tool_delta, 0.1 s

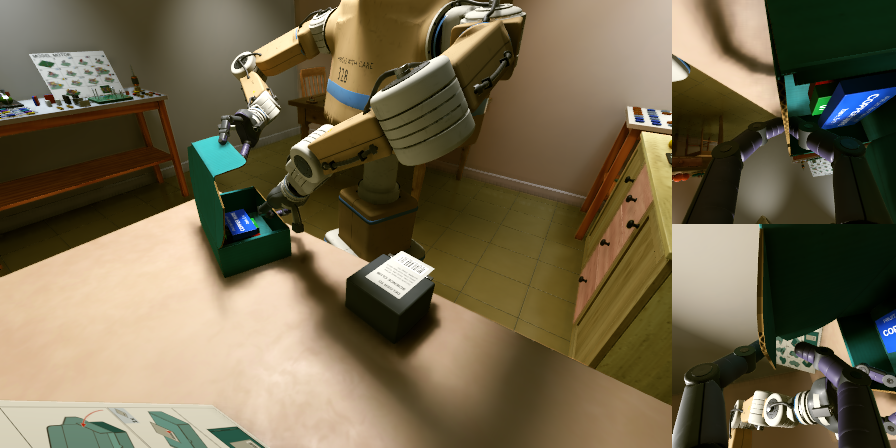R -238 243 676, -17 14 -98, 19 98 11, 24, tips 0 -23 145, 0 18 146. L -144 400 661, -42 73 54, -86 -14 -49, 0, tips 0 10 145, 0 -6 145. Base. Camera 465, 1 54 84, 100 -2 0

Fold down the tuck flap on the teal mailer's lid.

R499484496488499515511t500494501i500505500 L501500501500500500507t500506500i500493500 B500500500
